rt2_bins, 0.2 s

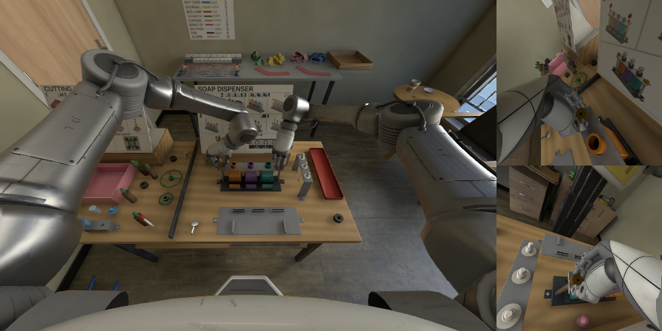R 599 -145 142, 0 -1 -100, -89 45 0, 19, tips 16 32 134, 25 67 135, 7 68 135, -11 45 61. L 597 119 141, -1 0 -100, -9 -100 0, 19, tips 16 -33 134, 26 -68 136, 7 -67 135, -11 -45 61. Base. Head 0 50. Camera 134 -1 688, 64 0 -77, 0 -100 0

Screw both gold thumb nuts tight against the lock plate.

0 128 128 129 129 127 89 245 128 128 129 128 128 128 128 128 128 128 130 127 128 128 128 129 129 88 245 128 128 128 128 128 128 128 128 128 127 127 128 128 128 128 128 128
